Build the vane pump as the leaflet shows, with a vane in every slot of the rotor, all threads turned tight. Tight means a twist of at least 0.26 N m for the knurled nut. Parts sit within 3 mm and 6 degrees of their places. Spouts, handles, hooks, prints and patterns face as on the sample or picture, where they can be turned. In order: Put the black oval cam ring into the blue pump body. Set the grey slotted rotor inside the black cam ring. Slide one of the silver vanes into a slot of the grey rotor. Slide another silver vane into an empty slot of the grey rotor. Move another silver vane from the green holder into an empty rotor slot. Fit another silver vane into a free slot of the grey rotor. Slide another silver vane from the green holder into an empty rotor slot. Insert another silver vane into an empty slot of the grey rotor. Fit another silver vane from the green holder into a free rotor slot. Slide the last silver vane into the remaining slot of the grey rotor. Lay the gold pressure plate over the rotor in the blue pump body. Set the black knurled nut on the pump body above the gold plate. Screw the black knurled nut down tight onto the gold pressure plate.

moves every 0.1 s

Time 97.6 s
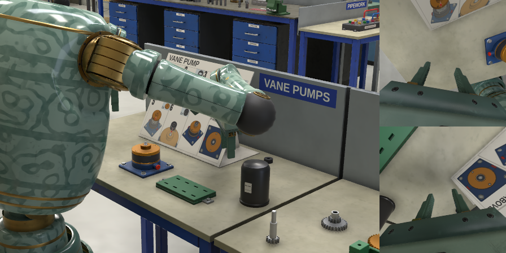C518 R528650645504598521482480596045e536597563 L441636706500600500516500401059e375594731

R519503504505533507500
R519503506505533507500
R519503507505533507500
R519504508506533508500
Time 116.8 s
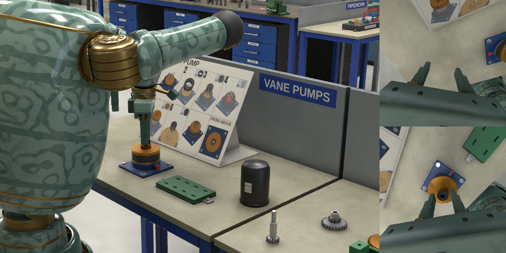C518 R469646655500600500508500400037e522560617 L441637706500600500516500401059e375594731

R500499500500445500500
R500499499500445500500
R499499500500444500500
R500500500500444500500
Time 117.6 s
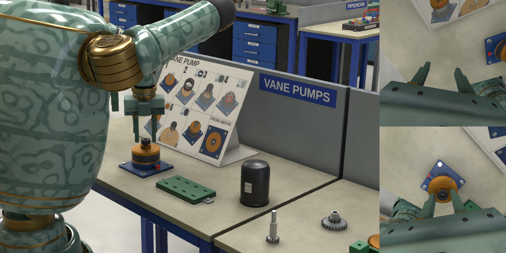C518 R469646655500600500599500512037e517550619 L441636706500600500516500401059e375594731

R500499500500492500463
R500500500500522500500
R499500500500545500500
R500500500500555500500
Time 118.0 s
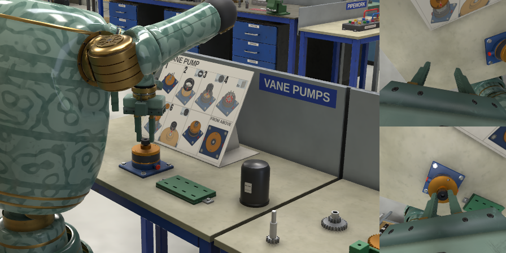C518 R469645655500600500596500473026e518551619 L441636706500600500516500401059e375594731

R500500500500556500500
R500500500500556500500
R500500500500556501500
R500500500501556501500e508517495
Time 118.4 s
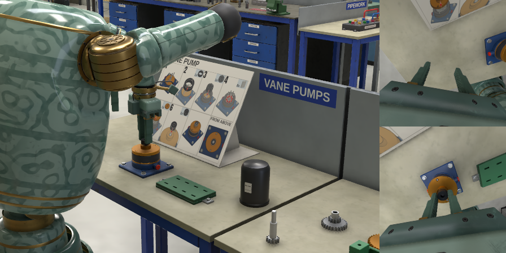C518 R469645655500600499544500410026e520556618 L441636706500600500516500401059e375594731

R500500500501556500500
R500500500500556500500
R500500500500556500500
R500500500501556500500
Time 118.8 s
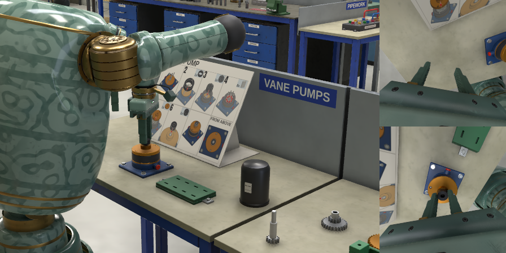C518 R469646655500600500463500407026e523563616 L441636706500600500516500401059e375594731

R500500500501555500500
R499500500500556500500
R499500500500556500500
R499500500501555500500
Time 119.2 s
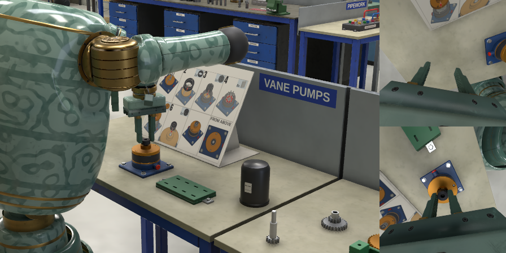C518 R469646655500600499406500466026e525569615 L441636706500600500516500401059e375594731

R499500500501555500500
R499500500501556500500
R499500500500556500500
R499500500500556500500
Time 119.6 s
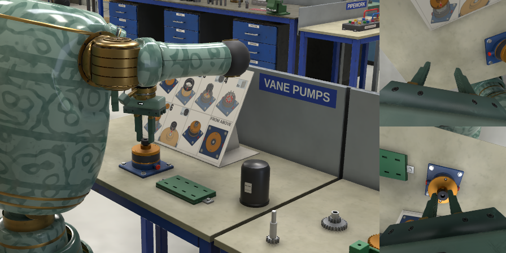C518 R469646655500600500412501547026e526577613 L441636706500600500516500401059e375594731

R499500500501556500500
R499500500501555500500
R499500500500555501500
R499500500500556501500
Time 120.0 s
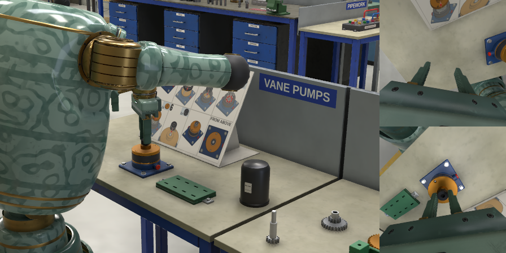C518 R469646655500600500475500597026e526585611 L441636706500600500516500401059e375594731

R499500500501556501500
R499500500501556500500
R499500500500556500500
R499500500500555501500
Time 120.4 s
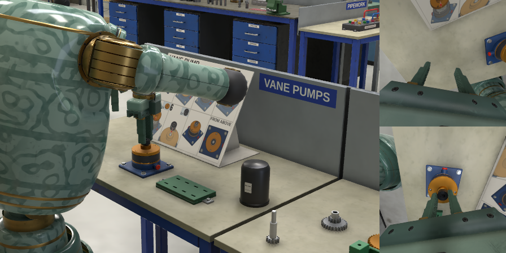C518 R469646655501600500555500583026e524594609 L441636706500600500516500401059e375594731

R499500500501551501500
R499500499500533500500
R499500499500512500500
hold
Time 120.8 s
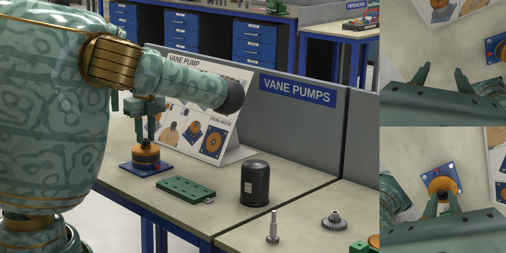C518 R469646655500600500583500555026e523599608 L441636706500600500516500401059e375594731

hold
R499500500500477500511
R499500500500453500500
R500500500500444500500
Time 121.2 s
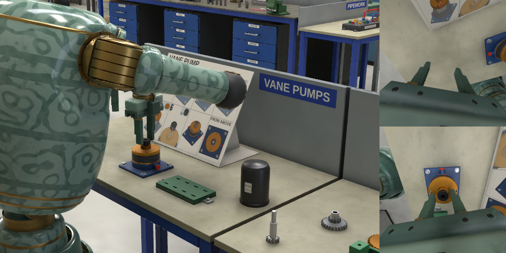C518 R469646655500600500551500586037e524596608 L441637706500600500516500401059e375594731

R500500499500444500500
R500499499500445500500
R500499500500445500500
R500499500500444500500
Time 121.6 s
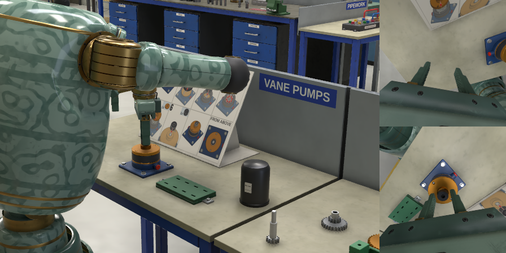C518 R469646655500600500471500596037e526587610 L441637706500600500516500401059e375594731

R500499500500444500500
R500499500500444500500
R500499500500445500500
R500499500500445500500
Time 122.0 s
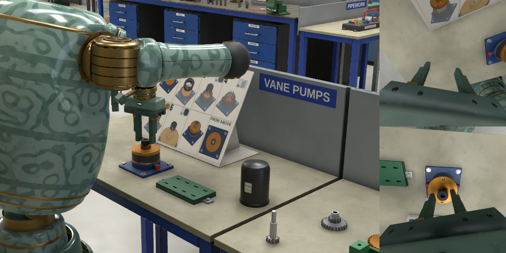C518 R469646655500600500409500542037e526578612 L441637706500600500516500401059e375594731

R499499499500445500500
R499499499500444500500
R500500500500444500500
R500500500500445500500
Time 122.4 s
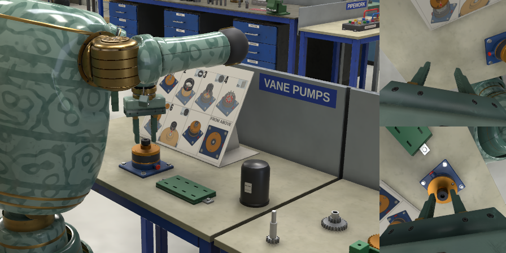C518 R469646655500600500408500461037e525570614 L441637706500600500516500401059e375594731

R500499500500444500500
R500499499500444500500
R500499499500445500500
R500499500500445500500
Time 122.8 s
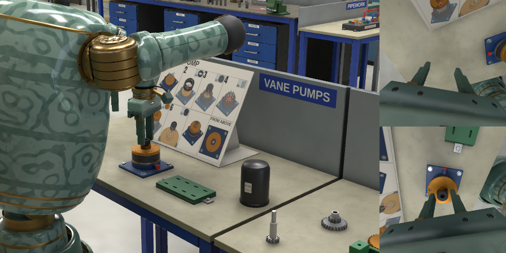C518 R469646655500600500477500403037e523561616 L441636706500600500516500401059e375594731

R500499500500444500500
R500500500500444500500
R499500500500445500500
R499499500500444500500
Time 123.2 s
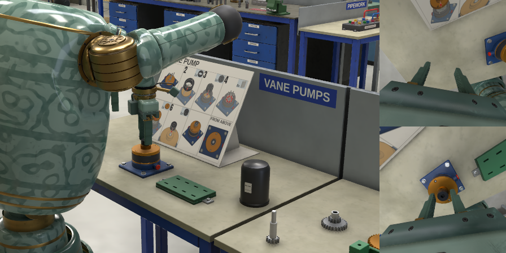C518 R469646655500600500548500412037e521557618 L441637706500600500516500401059e375594731

R500499499500444500500
R500499500500444499500
R500500500500444499500
R500499500499445500500
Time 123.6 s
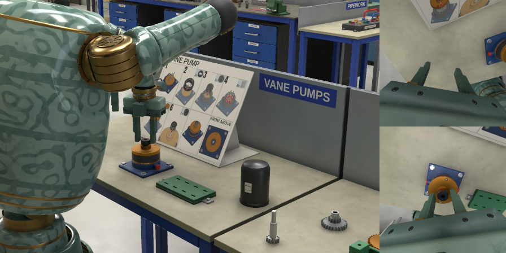C518 R469646655500600500597500477037e518552619 L441637706500600500516500401059e375594731

R500499499500448500500
R500500499500467500500
R499500499500492500464
R499499500500522500500
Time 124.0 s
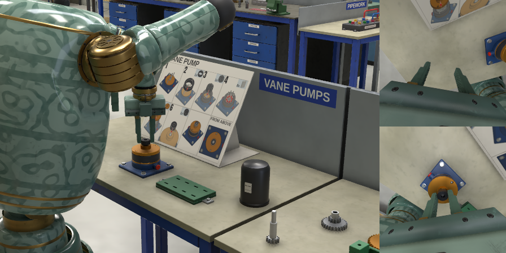C518 R469646655500600500600500510026e517550620 L441637706500600500516500401059e375594731

R500499500500545500500
R500499500500554500500
R500499500500556500500
R500499500500556500500
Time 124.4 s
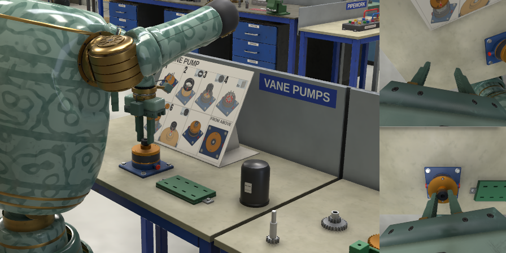C518 R469646655500600500576500436026e519553619 L441636706500600500516500401059e375594731

R500499500500556500500e507515496
R500499500500556500500
R500499500501556500500
R500499500501556500500
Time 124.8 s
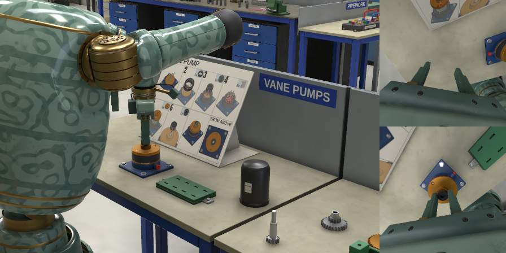C518 R469646655500600500503500400026e522559617 L441636706500600500516500401059e375594731

R500499500500555500500
R500500500500555500500
R500500500501556500500
R500500500501556500500
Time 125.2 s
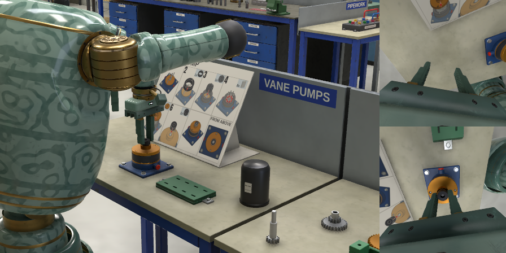C518 R469646655500600500428500431026e524566615 L441636706500600500516500401059e375594731

R500500500500556500500
R499500500500555500500
R499500500501556500500
R499500500501556500500
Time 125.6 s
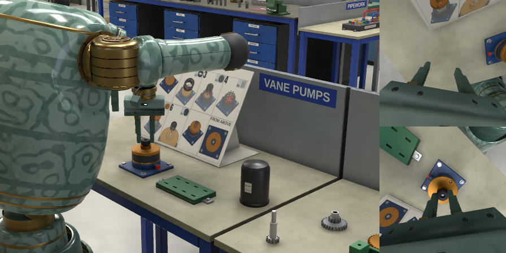C518 R469646655500600500400500507026e525573614 L441636706500600500516500401059e375594731

R499500500500555500500
R499500499500555500500
R499500499501556500500
R499500500501556500500
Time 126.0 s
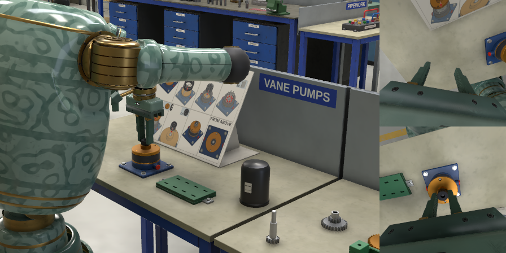C518 R469646655501600500438500579026e526581612 L441637706500600500516500401059e375594731

R499500500500555501500
R499500500500555501500
R499500500500555501500
R499500500501556500500
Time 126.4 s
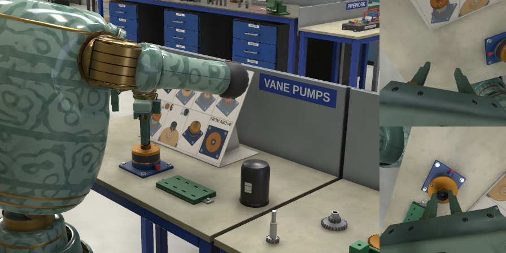C518 R469646655500600500516500599026e525590610 L441636706500600500516500401059e375594731

R499500500501556500500
R499500500500556501500
R499500500500552501500
R499500500500532500500
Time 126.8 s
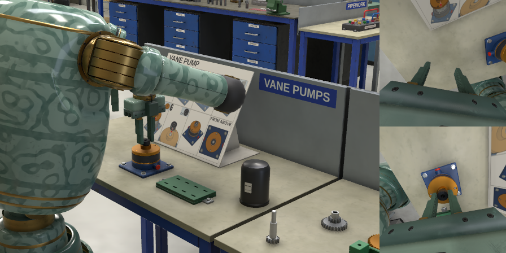C518 R469646655500600500581500559026e523598608 L441636706500600500516500401059e375594731

hold
hold
R499500500501500500500
hold
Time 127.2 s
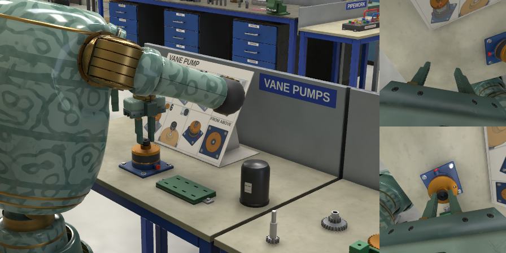C518 R469646655500600500583500555026e523599607 L441637706500600500516500401059e375594731

hold
R499500500500476500511
R499500500500453500500
R500499499500445500500
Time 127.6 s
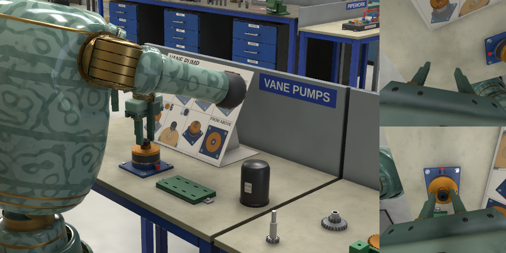C518 R469646655500600500551500586037e524596608 L441637706500600500516500401059e375594731

R500499499500445500500
R500499499500444500500
R500499500500444500500
R500499500500444500500
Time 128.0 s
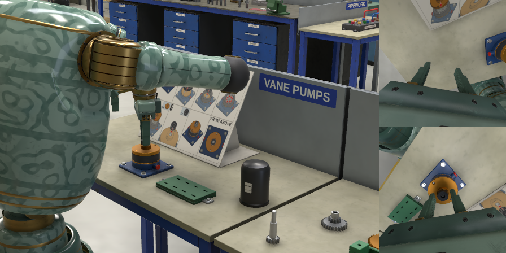C518 R469646655500600500470500596037e526586610 L441637706500600500516500401059e375594731

R500500500500445500500
R500500500500445500500
R500499500500445500500
R500499499500444500500
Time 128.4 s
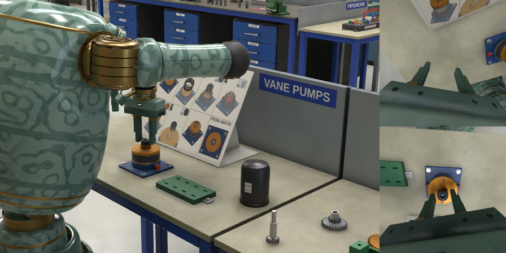C518 R469646655500600500410500543037e526578612 L441637706500600500516500401059e375594731

R499499499500444500500
R499499500500444500500
R500499500500445500500
R500499500500445500500
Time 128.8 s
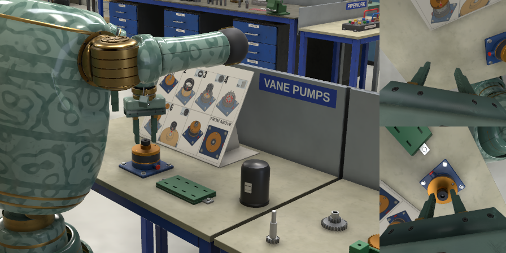C518 R469646655500600500408500461037e525570614 L441637706500600500516500401059e375594731

R500499499500444500500
R500499500500444500500
R500499500500444500500
R500500500500445500500
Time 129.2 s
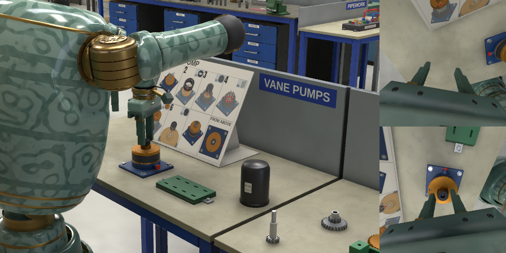C518 R469646655500600500467500406037e523563616 L441637706500600500516500401059e375594731

R499500499500445500500
R500499499500444500500
R500499500500444500500
R500499500500444500500
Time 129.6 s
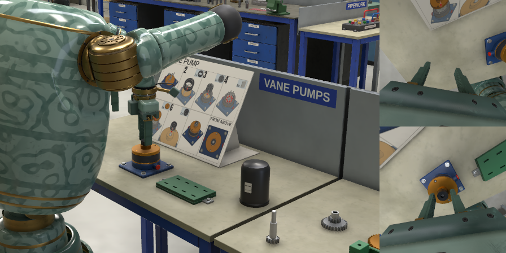C518 R469646655500600500548500412037e521557618 L441636706500600500516500401059e375594731

R500500500500444499500
R500499500500445499500
R499499500499444500500
R499499499499445500500
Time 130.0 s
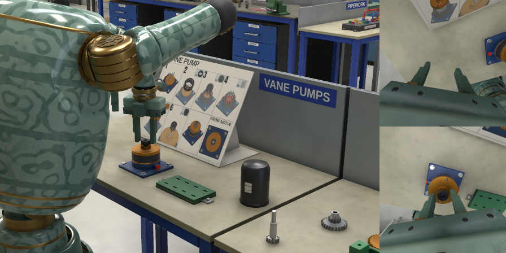C518 R469646655500600500597500477037e518552619 L441636706500600500516500401059e375594731

R500500499500448500500
R500500500500467500500
R500499500500492500464
R500499500500522500500
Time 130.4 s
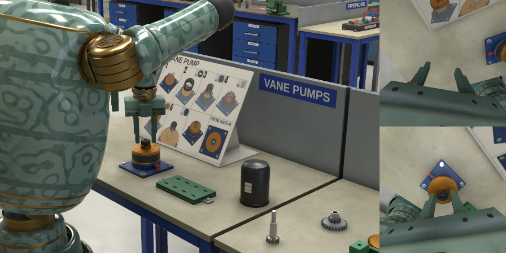C518 R469646655500600500600500510026e516549620 L441637706500600500516500401059e375594731

R500500499500544500500
R500500499500554500500
R500500499500556500500
R500500499500557500500
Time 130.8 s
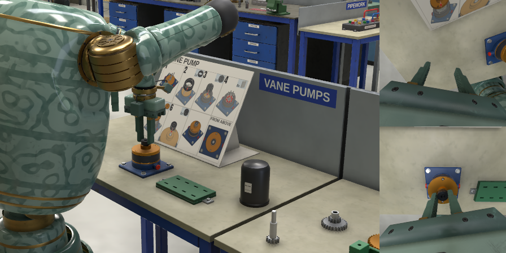C518 R469646655500600500577500436026e519553619 L441637706500600500516500401059e375594731

R499500499500557500500
R499500499500556500500
R499500500500555500500
R499500500501555500500
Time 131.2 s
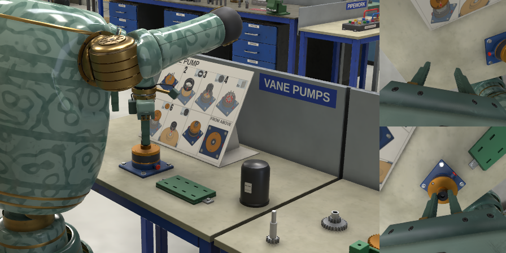C518 R469646655500600500504500400026e521558618 L441636706500600500516500401059e375594731

R499500500501556500500
R499500500500556501500
R499500500501556501500e507520494
R499500500501556500500
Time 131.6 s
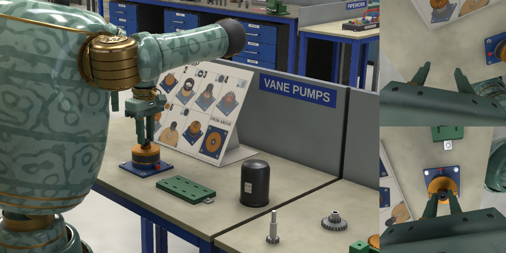C518 R469646655500600500428500431026e524565616 L441637706500600500516500401059e375594731

R499500500500555500500
R499500500501555500500
R499500500501556500500
R499500500500556501500
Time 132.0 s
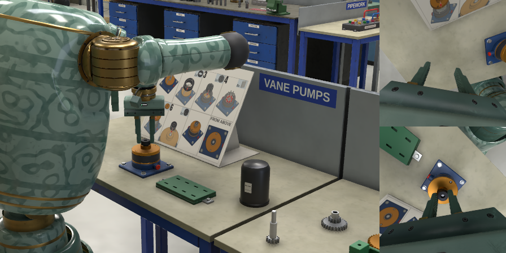C518 R469646655500600500400500507026e525572614 L441636706500600500516500401059e375594731

R499500500500556501500
R499500500500556500500
R499500500501556500500
R499500500501556500500
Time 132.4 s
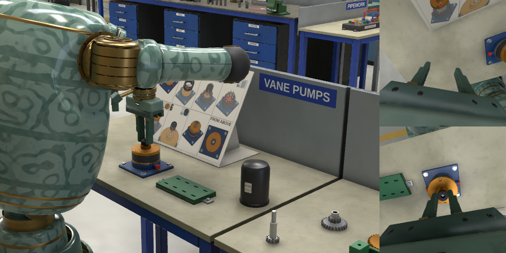C518 R469646655500600500438500579026e526581612 L441636706500600500516500401059e375594731

R500500500500555500500
R500500500500555501500
R500500500500556501500
R500500500500556500500
